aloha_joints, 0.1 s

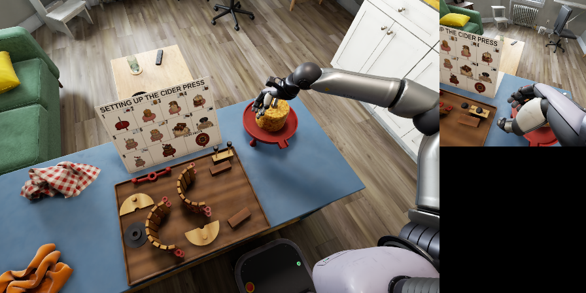R joints 120 32 61 83 116 53 -109, 582 -20 276, -22 57 -79, 90 -20 -39, 31, tips 13 17 104, 18 62 105, 4 61 105, -10 62 102. Torso joints 730. Base. Camera 203 265 850, 46 -18 -87, -37 -93 0
[2.087, 0.562, 1.070, 1.444, 2.022, 0.919, -1.907, 0.39, 0.013, 0.017, 0.104, 0.018, 0.062, 0.105, 0.004, 0.061, 0.105, -0.010, 0.062, 0.102, 0.730, 0.000, 0.000, 0.000]

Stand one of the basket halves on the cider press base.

[2.063, 0.533, 1.054, 1.542, 1.941, 0.807, -1.884, 0.39, 0.013, 0.018, 0.104, 0.018, 0.062, 0.105, 0.003, 0.062, 0.105, -0.010, 0.062, 0.102, 0.730, 0.000, 0.000, 0.000]
